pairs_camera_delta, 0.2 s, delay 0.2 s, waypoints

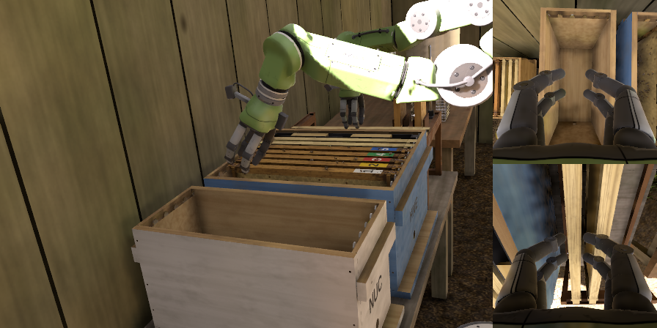R 358 -139 1682, 14 93 33, 45 -36 82, 26, tips 18 -21 147, 18 21 147, -18 21 147, -18 -21 147. L -4 -10 1053, -32 79 53, 46 -36 82, 30, tips 18 23 147, 18 -23 146, -18 -23 147, -18 23 146. Base. Camera 1276, -13 -93 -33

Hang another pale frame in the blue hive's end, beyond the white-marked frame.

R: position x=+3 y=+22 z=+9 rotation rx=+0.0 ry=+0.0 rz=+0.1 thumb thumb_x=+0 thumb_y=-1 thumb_z=+0 index index_x=+0 index_y=+0 index_z=+0 middle middle_x=+0 middle_y=+0 middle_z=+0 ring ring_x=+0 ring_y=+0 ring_z=+0 | L: position x=+0 y=+0 z=+0 rotation rx=-0.4 ry=+0.0 rz=-0.3 grip=+1 index index_x=+0 index_y=+0 index_z=+0 middle middle_x=+0 middle_y=+0 middle_z=+0 ring ring_x=+0 ring_y=-1 ring_z=+0 | base forward=+0 left=+0 turn_left=+0.0
